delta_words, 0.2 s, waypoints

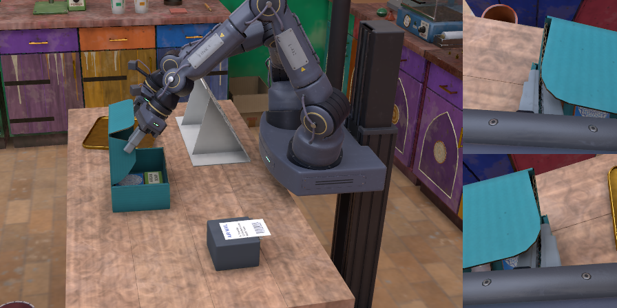R -294 732 1741, -62 79 0, 0 0 100, 2. L -262 732 1541, -60 78 -19, -31 0 95, 2. Base. Camera 923, 1 44 90, 100 -2 0

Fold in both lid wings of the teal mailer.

R right 0 tipaway 0 open 18 L down 2 tipright 1 open 18 B500500500
